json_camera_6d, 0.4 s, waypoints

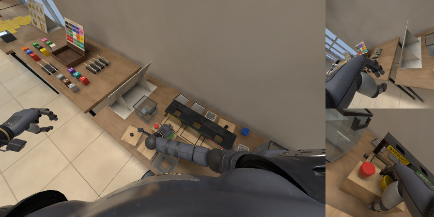R 7 167 825, 8 42 90, 56 -77 31, 75, tips 15 2 125, 21 93 126, 4 92 125, -12 93 122, -27 94 107. L -462 60 498, 0 28 96, -1 96 -28, 22, tips 15 -28 124, 24 -65 125, 7 -65 125, -10 -40 66, -22 -39 59. Base. Camera 1593, 0 -52 -85
{"right": {"position": [0.007, 0.167, 0.825], "rotation": [-0.822, -0.484, 0.299, 0.563, -0.767, 0.307], "gripper": 0.075, "thumb": [0.015, 0.002, 0.125], "index": [0.021, 0.093, 0.126], "middle": [0.004, 0.092, 0.125], "ring": [-0.012, 0.093, 0.122], "little": [-0.027, 0.094, 0.107]}, "left": {"position": [-0.462, 0.060, 0.498], "rotation": [1.000, 0.013, -0.003, -0.013, 0.959, -0.284], "gripper": 0.022, "thumb": [0.015, -0.028, 0.124], "index": [0.024, -0.065, 0.125], "middle": [0.007, -0.065, 0.125], "ring": [-0.010, -0.040, 0.066], "little": [-0.022, -0.039, 0.059]}, "base": [0.000, 0.000, 0.000]}

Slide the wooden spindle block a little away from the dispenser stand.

{"right": {"position": [0.008, 0.167, 0.826], "rotation": [-0.822, -0.484, 0.299, 0.563, -0.767, 0.307], "gripper": 0.070, "thumb": [0.015, 0.005, 0.125], "index": [0.021, 0.089, 0.126], "middle": [0.004, 0.088, 0.125], "ring": [-0.012, 0.089, 0.122], "little": [-0.027, 0.092, 0.108]}, "left": {"position": [-0.462, 0.060, 0.498], "rotation": [1.000, 0.013, -0.003, -0.013, 0.959, -0.284], "gripper": 0.022, "thumb": [0.015, -0.029, 0.124], "index": [0.024, -0.065, 0.125], "middle": [0.007, -0.065, 0.125], "ring": [-0.010, -0.040, 0.065], "little": [-0.021, -0.039, 0.059]}, "base": [0.000, 0.000, 0.000]}
